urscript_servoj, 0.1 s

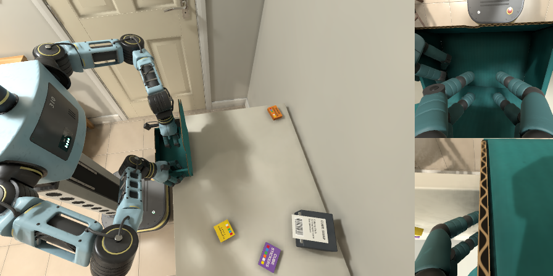R joints 79 33 -124 125 14 -78 24, 424 -96 834, 67 2 -74, -4 100 -1, 5, tips 18 -8 127, 19 13 126, -19 11 128, -19 -8 128. L joints 70 33 -84 109 74 -81 -15, 414 35 898, 1 -17 -99, 0 99 -17, 31, tips 18 25 133, 19 -22 131, -19 -22 131, -19 22 132. Torso joints 716. Base. Camera 546 -388 1659, 1 48 -88, 99 -13 -6
servoj([1.3873, 0.5805, -2.1725, 2.1787, 0.2438, -1.3546, 0.4254]) # right
rq_move(244) # right
set_thumb([0.018, -0.008, 0.127]) # right
set_index([0.019, 0.013, 0.126]) # right
set_middle([-0.019, 0.011, 0.128]) # right
set_ring([-0.019, -0.008, 0.128]) # right
servoj([1.2224, 0.5675, -1.4708, 1.8940, 1.2922, -1.4081, -0.2627]) # left
rq_move(185) # left
set_thumb([0.018, 0.025, 0.133]) # left
set_index([0.019, -0.022, 0.131]) # left
set_middle([-0.019, -0.022, 0.131]) # left
set_ring([-0.019, 0.022, 0.132]) # left
set_torso([0.716])
set_base([0.000, 0.000, 0.0000])

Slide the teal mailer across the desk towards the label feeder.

servoj([1.3669, 0.5658, -2.1641, 2.1805, 0.2373, -1.4066, 0.4591]) # right
rq_move(246) # right
set_thumb([0.018, -0.006, 0.126]) # right
set_index([0.019, 0.015, 0.127]) # right
set_middle([-0.019, -0.001, 0.123]) # right
set_ring([-0.019, 0.005, 0.122]) # right
servoj([1.2469, 0.7585, -1.4373, 2.0253, 1.3634, -1.4352, -0.3548]) # left
rq_move(193) # left
set_thumb([0.018, 0.022, 0.132]) # left
set_index([0.019, -0.021, 0.131]) # left
set_middle([-0.019, -0.021, 0.131]) # left
set_ring([-0.019, 0.022, 0.131]) # left
set_base([0.000, 0.000, -0.0005])
